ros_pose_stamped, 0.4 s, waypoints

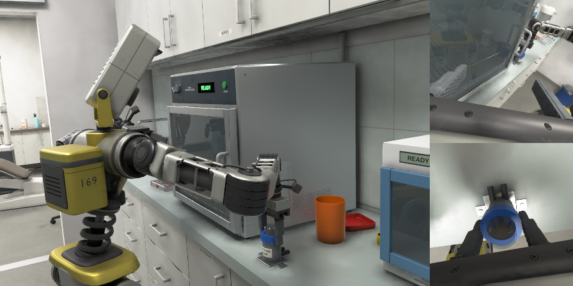R 304 -386 70, -1 0 -100, -26 -97 0, 57. L 323 139 310, 26 -91 -33, -95 -29 5, 110. Base. Camera -531 -997 499, 71 69 -15, 69 -72 -6
right_pose: {position: {x: 0.3039, y: -0.3859, z: 0.0700}, orientation: {x: 0.991, y: -0.132, z: -0.002, w: 0.000}}
right_gripper: {position: 0.0571}
left_pose: {position: {x: 0.3227, y: 0.1394, z: 0.3105}, orientation: {x: 0.663, y: -0.473, z: 0.455, w: 0.359}}
left_gripper: {position: 0.1100}
base: {forward: 0.0000, left: 0.0000, turn_left: 0.000}

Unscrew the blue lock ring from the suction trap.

right_pose: {position: {x: 0.3045, y: -0.3860, z: 0.0702}, orientation: {x: 0.996, y: -0.085, z: -0.003, w: 0.001}}
right_gripper: {position: 0.0721}
left_pose: {position: {x: 0.3233, y: 0.1398, z: 0.3101}, orientation: {x: 0.664, y: -0.472, z: 0.456, w: 0.358}}
base: {forward: -0.0002, left: 0.0000, turn_left: 0.000}
